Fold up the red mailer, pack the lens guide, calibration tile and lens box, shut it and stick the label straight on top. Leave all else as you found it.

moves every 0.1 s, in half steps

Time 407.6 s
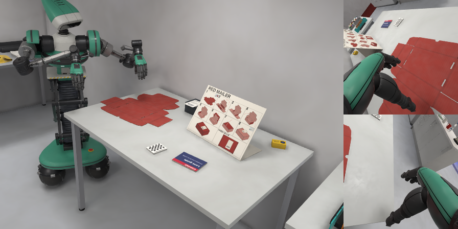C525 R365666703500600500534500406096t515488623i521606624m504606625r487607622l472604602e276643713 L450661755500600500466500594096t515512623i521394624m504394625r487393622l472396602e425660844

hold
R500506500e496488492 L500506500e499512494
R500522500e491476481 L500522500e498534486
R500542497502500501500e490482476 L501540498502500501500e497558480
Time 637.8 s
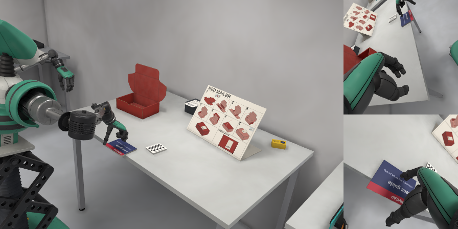C525 R434699591489599490572515568096t515488623i524605624m507606625r490540566l479539560e422629497 L343670691498600499413499549026t515474624i524433625m506433626r490460566l479461560e255651676

B462505500
B476503500
hold
hold
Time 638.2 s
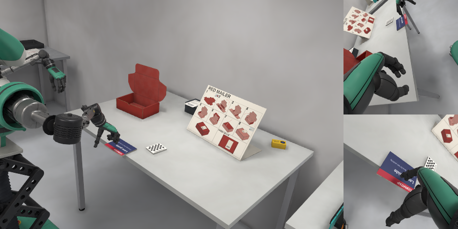C525 R427699585489599490572514568096t515488623i524605624m507606625r490540566l479539560e414628489 L336669684499600499413499549026t515474624i524433625m506433626r490460566l479461560e246651669

hold
hold
hold
hold
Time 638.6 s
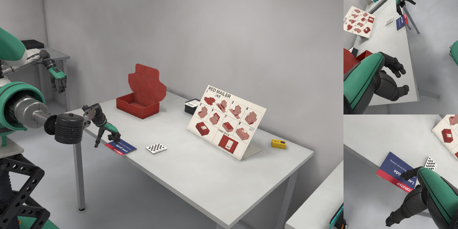C525 R427699585489599490572514568096t515488623i524605624m507606625r490540566l479539560e414629490 L336669684499600499413499549026t515474624i524433625m506433626r490460566l479461560e247651669

hold
hold
hold
hold
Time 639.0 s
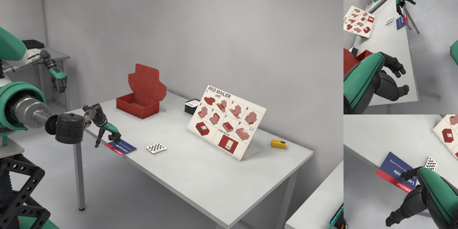C525 R427699585489599490572515568096t515488623i524605624m507606625r490540566l479539560e414629490 L337670685499600499413499549026t515474624i524433625m506433626r490460566l479461560e247651669

R503502500505500494500t500502501i500497501m500497500
R508508503511500488500t500508501i500491501m500492500
R511514508518500481500t500511501i500488501m500488500
R513516509525500476500t500512501i500490500m500488500
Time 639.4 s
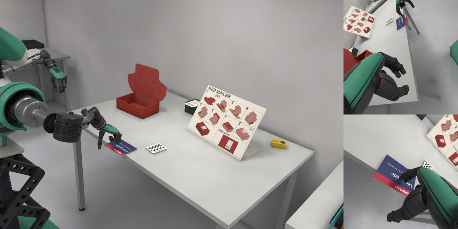C525 R430701587500600499573501568083t515497624i523594626m506596625r490540566l479539560e413627489 L337670685499600499413499549026t515474624i524433625m506433626r490460566l479461560e247651669

R516518509527498473500t500512500i500491499m500488500
R516518509528498471500t500512500i500490500m500488500
R513520509527500473500t500511500i500489500m500488500
R511522508527500473500t500512500i500488500m500488500
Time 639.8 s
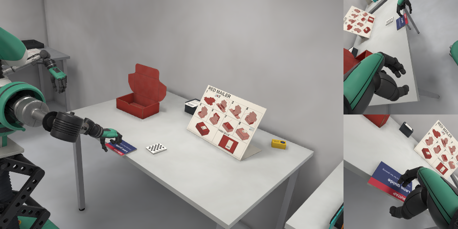C525 R434705589519596518570473566055t515512625i523581626m506581625r490540566l479539560e413626488 L337670685499600499413499549026t515474624i524433625m506433626r490460566l479461560e247651669

R509522504528500471500t500510500i500490500m500495500
R504522501528500471500t500502500i500495500m500495500
R497520498528500471500t500502500i500498500m500497500
R493516493527500470500i500498500m500498500
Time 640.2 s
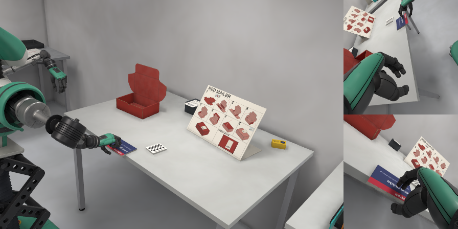C525 R435709590538585536561447559042t515518625i523574626m506574625r490540566l479539560e413632489 L337670685499600499413499549026t515474624i524433625m506433626r490460566l479461560e247651669

R490512490528500471500t500511498i500494499m500495499r500500498l500500498
R488512489527500473500t500501500i500499500m500499500r499500500l501500500
R490512490527500473500t500499500i500502500r500500501
R491510491528500471500r500500501l500500501
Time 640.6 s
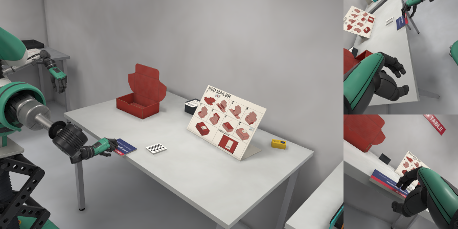C525 R433711588553567552548426546037t515521624i523572625m506573625r490540566l479539559e414641490 L337670685499600499413499549026t515474624i524433625m506433626r490460566l479461560e247651669

R493508493528500471500t500499500
R495508494527500473500
R497508498527502473500
R498508499525502471500
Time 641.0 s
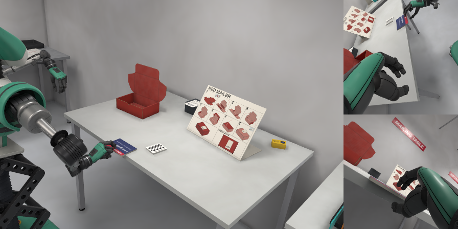C525 R432712588564547562534412532038t515520624i523573625m506573625r490540566l478539560e412653493 L337670685499600499413499549026t515474624i524433625m506433626r490460566l479461560e247651669

R502506501521500478500
R502504501516500484500
R500502500509500491500
hold
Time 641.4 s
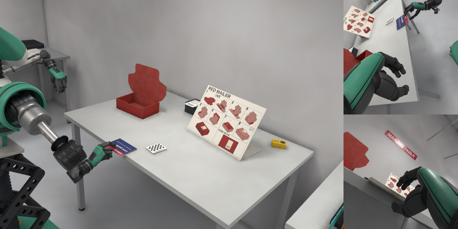C525 R432712588568530566522405521038t515520624i523573625m506573625r490540566l478539560e410660495 L337670685499600499413499549026t515474624i524433625m506433626r490460566l479461560e247651669

hold
R512498511t500503500i500497500m500497500
R520498520t500505500i500495500m500495500
R522498521t500505500i500495500m500495500
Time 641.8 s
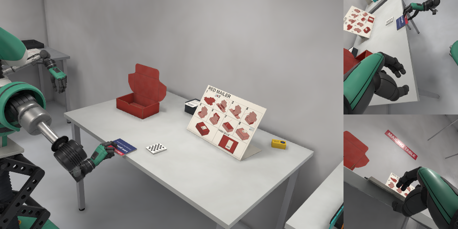C525 R435712590569531566522405521031t515524624i523570625m506569625r490540566l478539560e410661496 L337670685499600499413499549026t515474624i524433625m506433626r490460566l479461560e247651669

R514498515t500504500i500495500m500495500
R507498507t500504500i500495500m500495500
Rt500504500i500495500m500495500
Rt500504500i500495500m500495500
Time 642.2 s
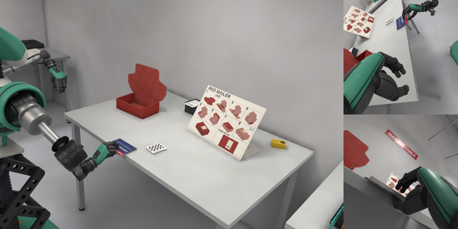C525 R436712592568531566522405521020t515528624i523564626m506563625r490540566l478539560e411662497 L337670685499600499413499549026t515474624i524433625m506433626r490460566l479461560e247651669

Rt500504500i500495500m500495500
R500500500t500504500i500494500m500495500
Rt500504500i500494500m500495500
Rt500504500i500494500m500494500
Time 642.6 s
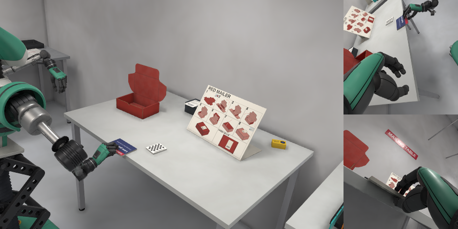C525 R436712592568531566522405521009t515533624i524557626m506557626r490540566l478539560e411662497 L337670685499600499413499549026t515474624i524433625m506433626r490460566l479461560e247651669

Rt500504500i500494500m500494500
Rt500501499i500498499m500499499
Rt501512496i499494497m499495496r500500499l500500499
Rt502523491i497489495m499490494r500500497l501500497
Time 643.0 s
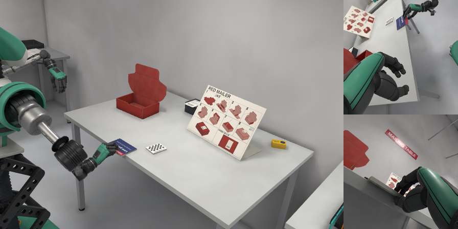C525 R436712592569531566522405521005t516535624i524555625m506555625r490540565l478539559e411662497 L337670685499600499413499549026t515474624i524433625m506433626r490460566l479461560e247651669

Rt503530486i496485493m499486492
Rt503529487m499487493r500500497l501501497
Ri497485493m498486493r500500497l501500497
Rr500500497l500500498
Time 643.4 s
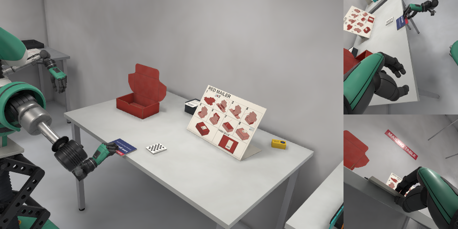C525 R436712592569530566522405521004t515536624i522554625m505554625r490540562l479540556e411662497 L337670685499600499413499549026t515474624i524433625m506433626r490460566l479461560e247651669

R502496501499500502500r500500497l500500498
R502490501498500503500
R503482502496500505500r500501497l500501498
R505476504494500505500
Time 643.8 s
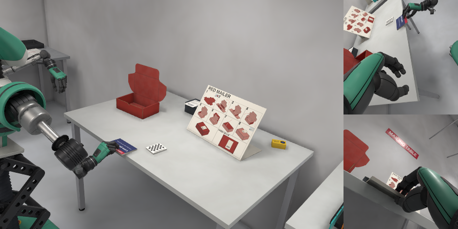C525 R437710592568532566523405522003t514536624i522554625m503554625r490540559l479540553e411660496 L337670685499600499413499549026t515474624i524433625m506433626r490460566l479461560e247651669

R510468507490500510500
R510462510488500513500r500501499l500501499
R514456515487500515500
R517450517484500516500
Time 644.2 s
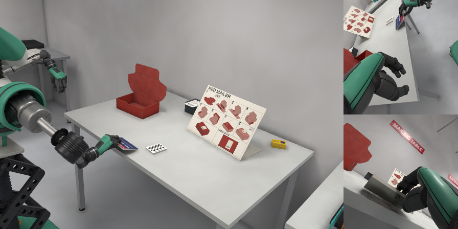C525 R439702595564545562533411532002t514537623i522554625m503554625r490541557l478541552e413651493 L337670685499600499413499549026t515474624i524433625m506433626r490460566l479461560e247651669

R521444522483500517500r499501499l500501499
R523440529482500519500
R511440543484500518500
R495442555487500515500
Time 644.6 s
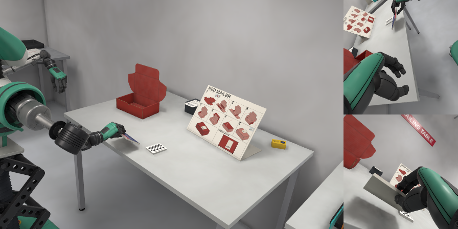C525 R443692600558559556543419541002t515537623i522555625m503554625r490542556l478542551e415640491 L337669685499600499413499549026t515474624i524433625m506433626r490460566l479461560e247651669

R481444565489500512500t503526488i498484493m502486492r500501499
R473446572490500510500
R469446574490498510500e516540543
R468448575491498509500e519542556
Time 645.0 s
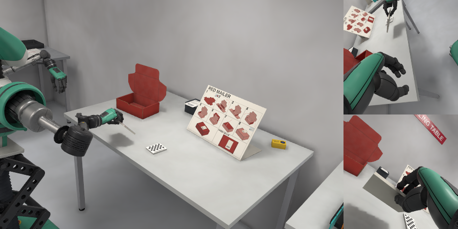C525 R438681615553568551549427547002t515537623i523555625m501553625r490543555l478542551e417646498 L337670685499600499413499549026t515474624i524433625m506433626r490460566l479461560e247651669

R464456575493498507500
R456464575494498505500
R450474573495496504500t501526488i497483492m504486491
R446480575496496502500
